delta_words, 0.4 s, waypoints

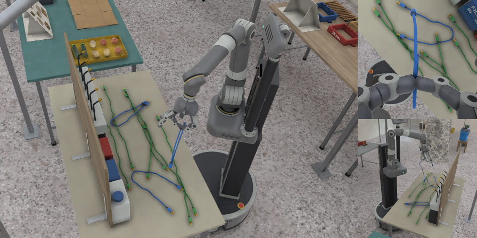R 125 1268 1122, -11 98 -15, -94 -5 35, 0, tips 0 -14 160, 30 94 176, 0 6 162, -30 106 172. Base. Camera 2454, 7 73 68, 100 -9 0

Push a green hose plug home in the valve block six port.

R right 48 down 14 near 75 ccw 25t500522484m500468474r500501500
